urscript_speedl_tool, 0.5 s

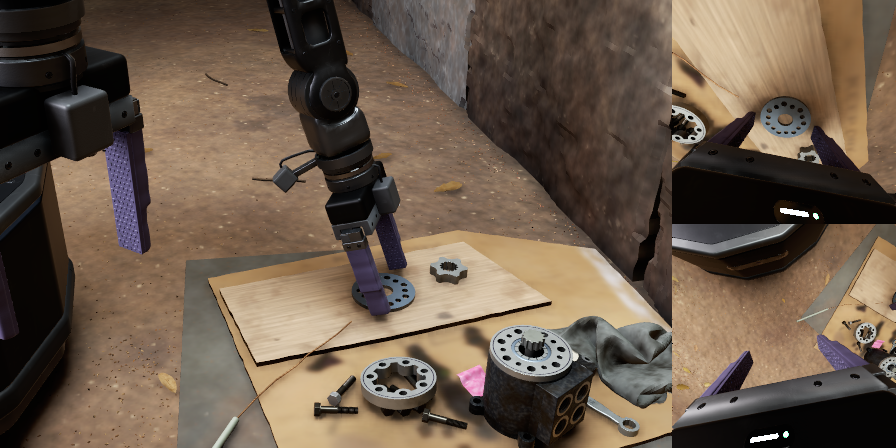R -181 302 460, 0 100 0, 52 0 85, 110. L 69 567 844, 31 95 -9, 26 0 96, 96. Camera 601, 0 50 87, 100 -1 0

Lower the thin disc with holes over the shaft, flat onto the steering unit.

speedl(in_tool([0.000, 0.000, 0.000, 0.00, 0.00, 0.00]), a=5) # right
rq_move(0) # right
speedl(in_tool([0.002, 0.000, 0.006, 0.00, 0.01, 0.00]), a=5) # left
rq_move(87) # left
